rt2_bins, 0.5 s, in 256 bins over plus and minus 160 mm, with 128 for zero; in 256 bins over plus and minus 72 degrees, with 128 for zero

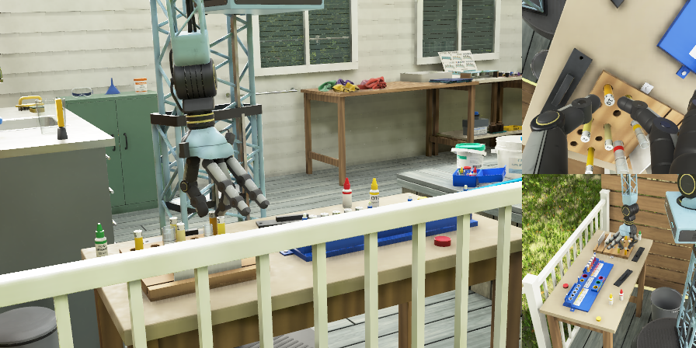R 353 -359 86, 6 2 -100, 99 15 7, 25, tips 0 -25 176, 30 123 159, 0 23 178, -30 123 159. Camera 1372 -1141 432, -72 66 -21, 68 73 -5

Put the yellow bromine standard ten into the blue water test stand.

0 128 127 126 128 128 128 217 128 130 128 128 128 128 128 126 128 128 128 128
